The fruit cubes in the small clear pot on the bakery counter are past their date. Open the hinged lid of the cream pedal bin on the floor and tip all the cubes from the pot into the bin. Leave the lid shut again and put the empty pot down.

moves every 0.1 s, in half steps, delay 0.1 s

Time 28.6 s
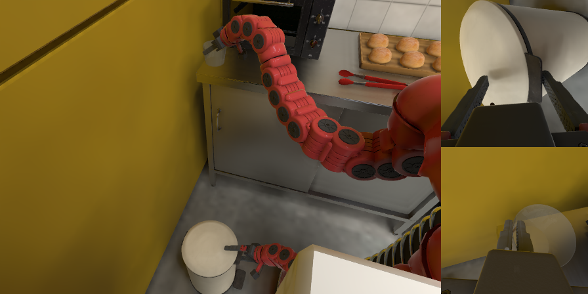C548 R480626494443564552561490579005e540606420 L506782352432567528564574480080e562712290

R498536517500494500500 L552466483504502498500e508492461
R499528510 L559462479
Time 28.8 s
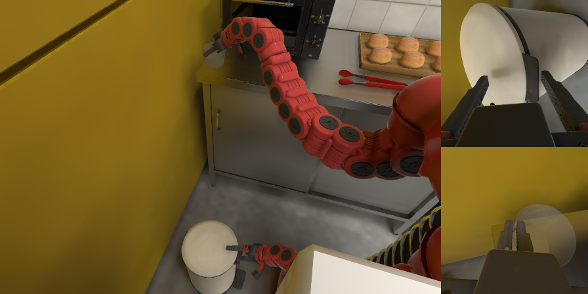C548 R480631497442564550558489581005e542607423 L509781351432567529564574479080e563712286

R500518504 L561460482
L552466483503502501500
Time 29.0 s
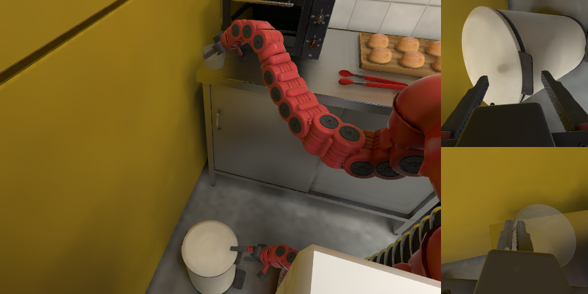C548 R479633498441564549557490581005e542608424 L513778350433568530565573480080e563711284

R502500499 L534478488
hold
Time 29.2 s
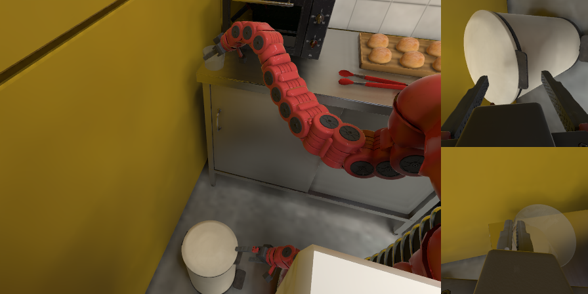C548 R479634498441564549557490582005e542608424 L518775349433568531565573480080e565711281

hold
R502498499
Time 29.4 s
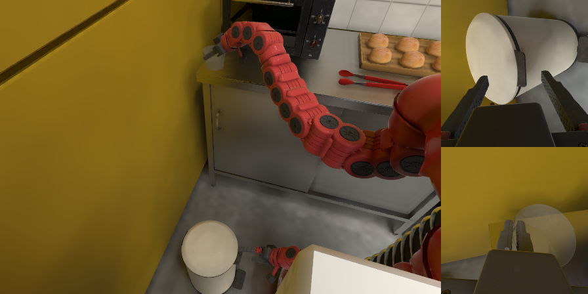C548 R479634498441564549557490582005e542609424 L520774348433567532565574480080e566710280

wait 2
R502498499500500500536
hold
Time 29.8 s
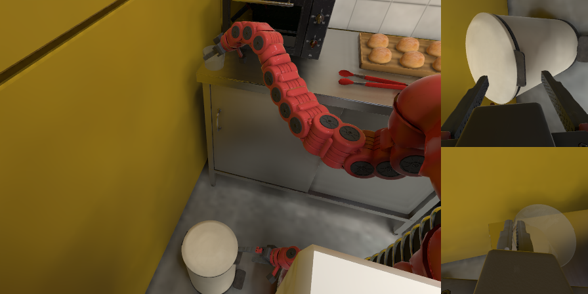C548 R479634498441564549557490582005e542609424 L520774348433567532564574480080e566711280

hold
hold
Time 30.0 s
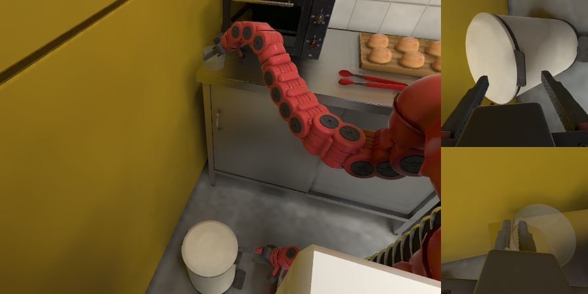C548 R479634499442565549557490582018e542608424 L520774348433567532564574480080e566711280

hold
hold
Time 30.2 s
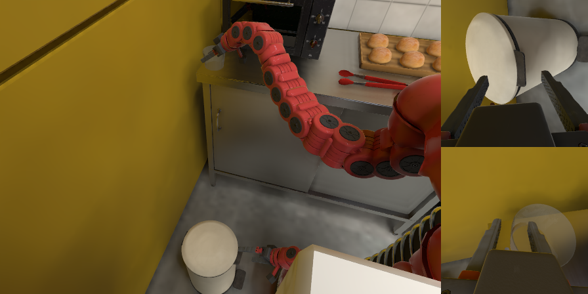C548 R479634499441565549557490582041e542608424 L520774348433567532564574480080e566711280

R505486493
R512472489501502502500
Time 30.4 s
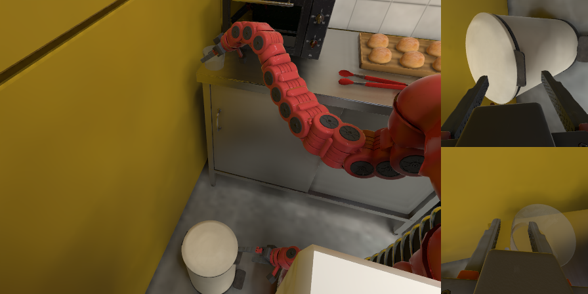C548 R479634499441564549557490582041e542608424 L520774348433567532564574480080e566711280

R522452479
R534434470500504500500
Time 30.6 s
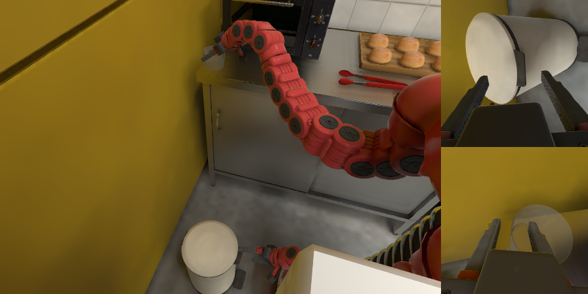C548 R481632498441564550558490581041e542608424 L520774348433567531564574480080e566711280

R539422463502504499538
R542418461502506499500
